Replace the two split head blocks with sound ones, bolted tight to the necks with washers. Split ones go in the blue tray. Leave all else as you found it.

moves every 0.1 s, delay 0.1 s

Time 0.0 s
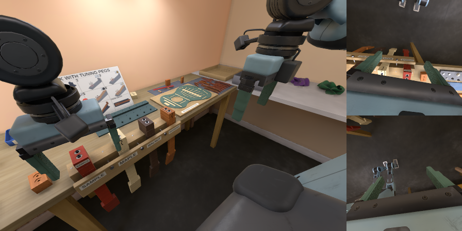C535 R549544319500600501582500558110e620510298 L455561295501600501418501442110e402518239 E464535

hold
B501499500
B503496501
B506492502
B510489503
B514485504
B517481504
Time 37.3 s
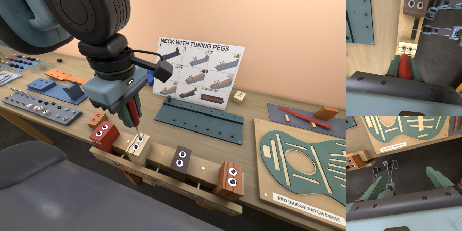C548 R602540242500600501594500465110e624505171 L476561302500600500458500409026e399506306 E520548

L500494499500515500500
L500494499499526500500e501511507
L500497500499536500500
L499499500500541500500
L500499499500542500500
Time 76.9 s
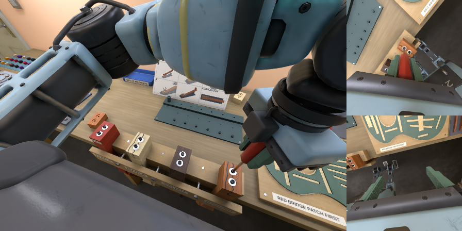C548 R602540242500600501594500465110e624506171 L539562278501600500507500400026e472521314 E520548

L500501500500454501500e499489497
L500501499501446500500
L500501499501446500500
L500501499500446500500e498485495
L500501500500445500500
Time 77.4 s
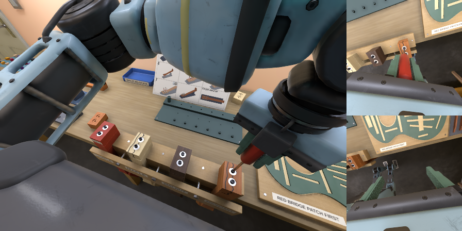C548 R602540242500600501594500465110e625506171 L540563278501600500573500431026e471517313 E520548

L500501499500446500500
L501501499500445501500e499486494
L501501499500445501500
L500501499500445500500e498484493
L500501499500446500500
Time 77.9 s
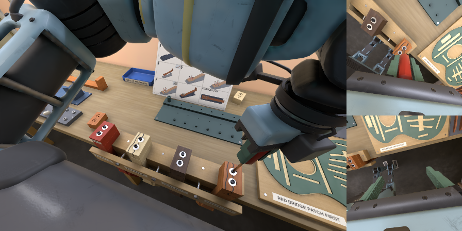C548 R602540242500600501594500465110e624506171 L540562278500600500596500527026e469508310 E520548

L500501500500446500500e497483491
L501501500500445500500
L501501499500445500500e498482489
L500501500500445500500
L500501500500446500500e498482488
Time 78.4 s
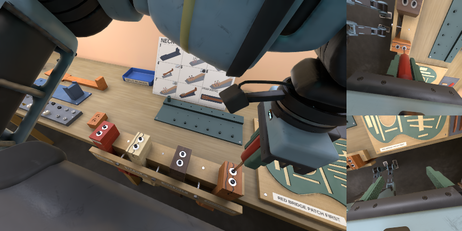C548 R602540242500600501594500465110e624505171 L540562278500600500527500596026e468499305 E520548

L500501500500446500500
L500501499500445500500e499482485
L500501499500446500500
L500501499500446500500
L500501500500446500500e500490490
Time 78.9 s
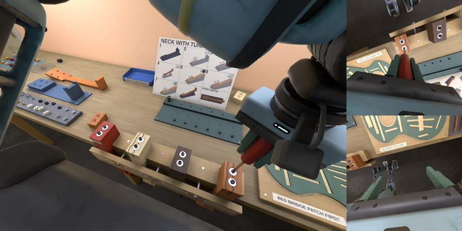C548 R602540242500600501594500465110e625506171 L540562278500600500433500574026e467489298 E520548

L500501500500448500500e500497497
L499501499500448500500e500500500
L499501499500448500500e500500500
L499501499500448500500e500500500
L499501499500449500500
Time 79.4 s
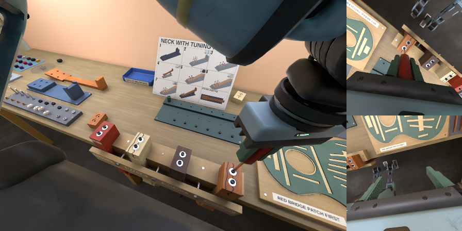C548 R602540242500600501594500465110e624506171 L540562278501600500401501484026e467486295 E520548

L499498499500467501500e500498498
L500495499500493501500e500508508
L500495500499521501500e500525525
L500497501499541500500e501539535
L501499502499551500500
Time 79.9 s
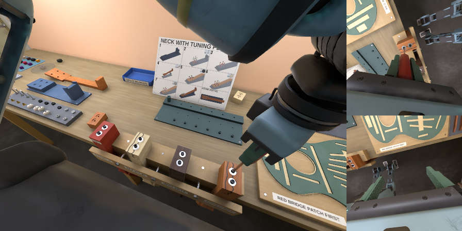C548 R602540242500600501594500465110e624506171 L539561278500600500413500451026e467490298 E520548

L501500501500553500500
L501500500500553500500e503517510
L500500499500553500500
L500500500500553500500
L501500500500553500500e505515506
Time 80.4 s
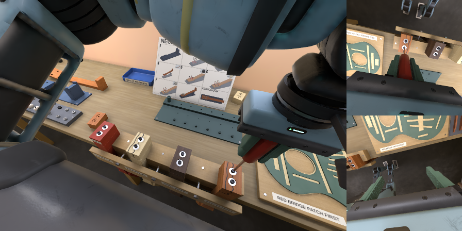C548 R602540242500600501594500465110e624506171 L540561278500600500411500545026e468504308 E520548

L501500500499553500500e503510504
L500500499499552501500e502506502
L500500499500552500500
L500500499500553500500
L500499500500554500500e504513504
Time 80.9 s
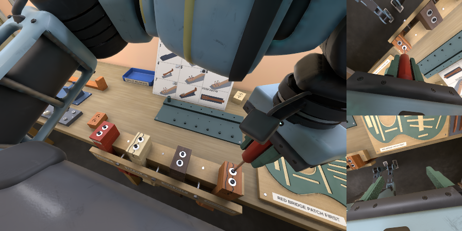C548 R602540242500600501594500465110e624506171 L540561278500600500489500599026e470510311 E520548

L500500500500553500500
L500500499500554500500
L499500499500554501500e503512503
L499500500500554501500
L499500500499553500500
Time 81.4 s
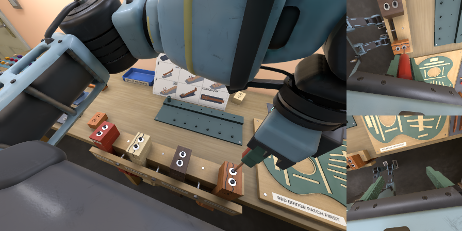C548 R602540242500600501594500465110e624506171 L540561277500600500578500563026e472518313 E520548

L500500500499553500500e503511502
L500500500500554500500e500500500
L500500500500555500500e499495499
L499500500500554500500
L499499500500553500500e501505501
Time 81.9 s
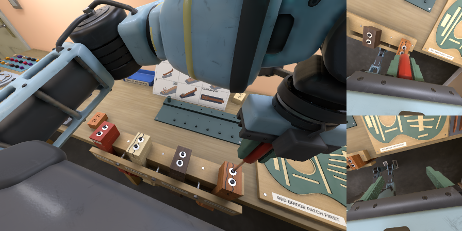C548 R602540242500600501594500465110e625506171 L540561277500600500595500467026e473521314 E520548

L500500501499553500500e498497500
L500500501499554501500
L500500501500554500500e502507501
L500501500500540500500e500504501
L500502500500518500500e499498500
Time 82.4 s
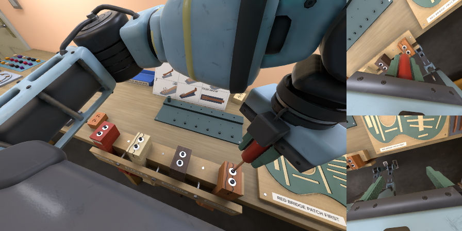C548 R602540242500600501594500465110e625506171 L539561278500600500523500403026e473524314 E520548

L500503500e497495500
L499503500e498493499
L499503500500500500500e497495500
Le499495499
hold
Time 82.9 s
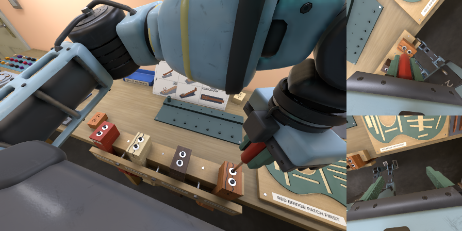C548 R602540242500600501594500465110e624506171 L539562278501600500507500400026e472521314 E520548

hold
L500501500500496501500
L500501500500477501500
L500501500500457500500
L500501499500447500500e497487497
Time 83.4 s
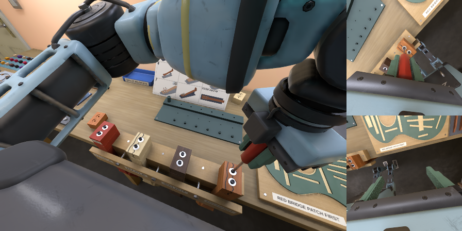C548 R602540242500600501594500465110e624506171 L539562278500600500521500402026e472520314 E520548

L500501499501445500500
L500501499501445500500e498485495
L500501499500445500500
L500501500500446500500e497486495
L501501500500445500500
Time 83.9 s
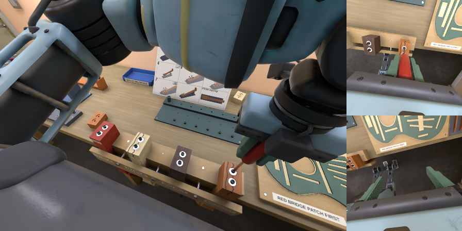C548 R602540242500600501594500465110e624506171 L539562277501600501594500466026e470513312 E520548

L501501499500445500500e498484493
L501501499500446500500
L501501499500446500500e497483492
L500501500500446500500
L500501500500445500500e498484491
